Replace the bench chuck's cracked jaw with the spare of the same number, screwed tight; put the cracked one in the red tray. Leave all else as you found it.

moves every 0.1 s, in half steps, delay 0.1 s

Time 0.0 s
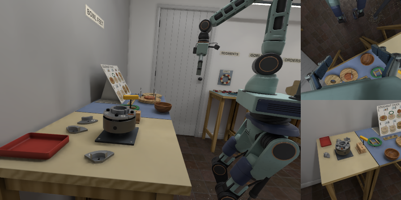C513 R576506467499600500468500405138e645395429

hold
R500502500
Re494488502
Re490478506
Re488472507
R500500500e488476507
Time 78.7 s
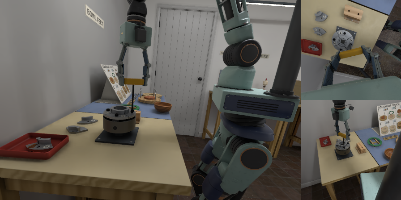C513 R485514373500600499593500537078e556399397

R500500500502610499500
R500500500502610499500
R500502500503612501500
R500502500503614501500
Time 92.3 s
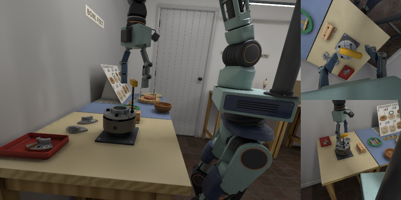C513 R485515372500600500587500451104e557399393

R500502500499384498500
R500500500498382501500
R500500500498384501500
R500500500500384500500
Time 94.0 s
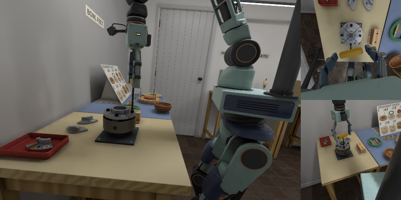C513 R485515372500600500475500597100e553400406

R500500500500500500460
R500500500500500500460
R500500500500500500490
R500500500500500500490
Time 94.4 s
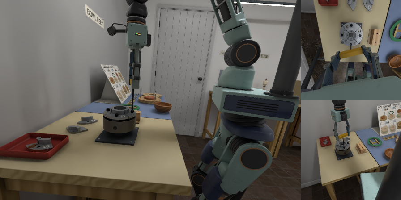C513 R485515372500600500475500597079e553400406

R500500500500500500490
R500500500500516500500e504498490
R500500500500542500500
R500500500500572500500
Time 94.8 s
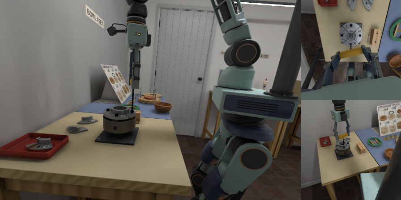C513 R485515372500600500484500599078e554400404

R500500500500596500500
R500502500502612499500
R500502500502616499500
R500502500502618499500
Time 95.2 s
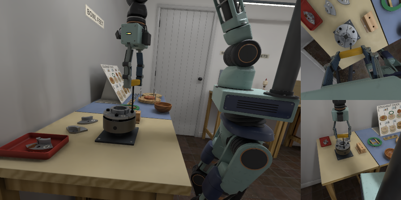C513 R485515372500600500555500584078e555399400

R501502502502618499500
R501502502502618499500
R501502502502618499500
R502502499502616499500
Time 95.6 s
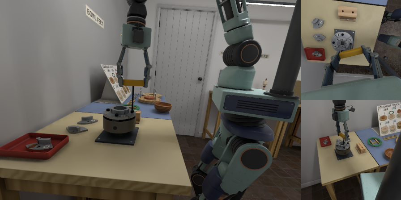C513 R485515372500600499600500510078e556399396

R502502499502618499500
R501502502501618497500
R501502502501616497500
R502502499501616497500
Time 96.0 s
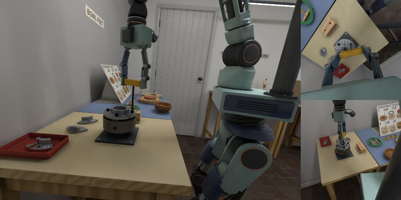C513 R485515372499600499570500429078e558399393

R502502499501618497500
R502502499501618497500e502502473
R502502499501618497500
R502502499501620497500
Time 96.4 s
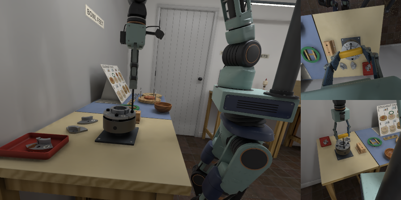C513 R485515372499600500489500401078e559399388

R502502499499618498500
R502502499499616498500
R504502499499618498500
R502502499499618498500
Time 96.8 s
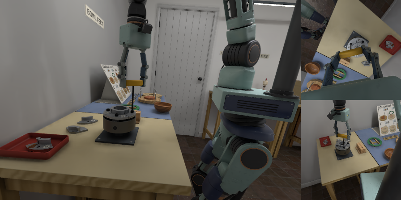C513 R485515373499600500416499446078e560399384

R501502497499618498500
R501502497501616497500
R501502497501618497500
R502502499500616500500
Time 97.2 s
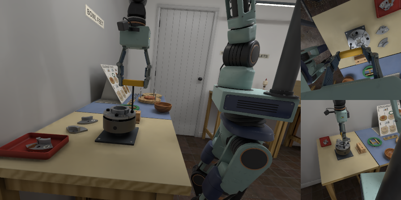C513 R485515373500600500405500532078e560400379

R502502499500618500500e505506470
R501502497500606500500
R501502497502584499500
R499502498500554500500
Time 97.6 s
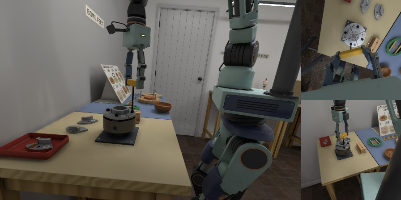C513 R485515372500600500459500591078e562401374

R500502500499526498500
hold
hold
hold
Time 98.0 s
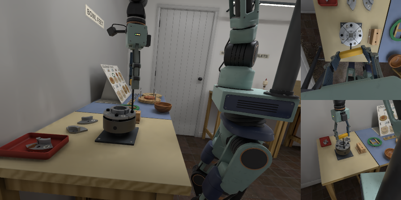C513 R485515372500600500476500597078e561401373

R500502500500498500525
hold
hold
hold
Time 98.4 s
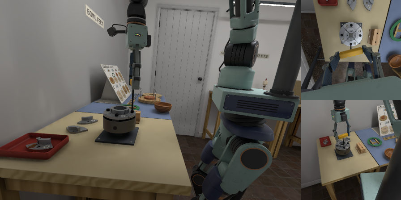C513 R485515372500600500475500597097e561401373

R500500500
hold
R500500500500486500500
R500500500500458500500
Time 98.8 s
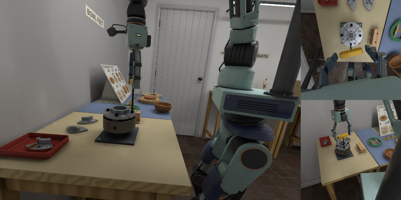C513 R485515372500600500474500597104e561401373

R500500500498428501500
R500500500497404499500
R500498500500390500500
R498498501500384500500
